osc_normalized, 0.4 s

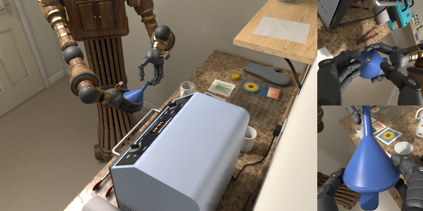R 608 101 205, -35 76 -55, 94 28 -20, 104, tips 0 -60 146, 23 50 147, 0 62 146, -23 43 148. L 588 183 293, 61 -46 -64, 6 -78 62, 38, tips 0 30 145, 23 -27 146, 0 -26 146, -23 -27 147. Camera 1566 33 1000, -74 15 -66, 21 98 -2

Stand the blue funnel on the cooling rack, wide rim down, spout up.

[0.000, 0.000, 0.000, 0.000, 0.000, 0.000, -0.42, 0.000, 0.000, 0.000, 0.000, 0.000, 0.000, 0.000, 0.000, 0.000, 0.000, 0.000, 0.000, 0.073, -0.042, -0.093, -0.026, -0.010, 0.009, 0.55, 0.000, -0.032, -0.006, 0.000, 0.015, -0.003, 0.000, 0.014, -0.004, 0.000, 0.019, -0.003]
